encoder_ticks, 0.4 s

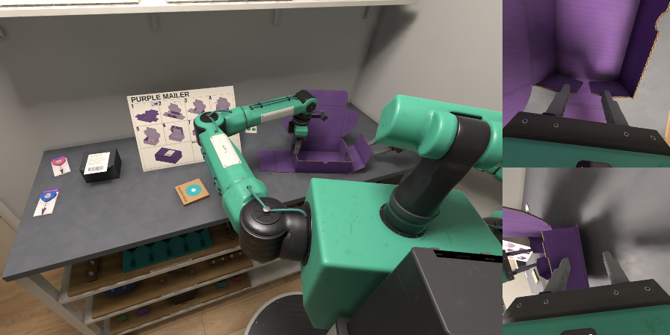R joints 80 55 -82 92 -63 55 -153, 666 -216 80, 20 70 -69, 6 -71 -70, 57. L joints 90 31 -87 92 89 -93 -26, 627 123 85, 2 0 -100, -100 -5 -2, 54. Torso joints 508. Base. Camera -259 271 747, 74 3 -67, 8 -100 4
2957,2671,1115,3092,1330,2671,307,57,3075,2396,1063,3089,3064,989,1747,54,508,0,0,2048

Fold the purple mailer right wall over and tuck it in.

2957,2667,1116,3087,1331,2673,306,60,3054,2387,1056,3064,3072,990,1731,50,507,0,0,2048
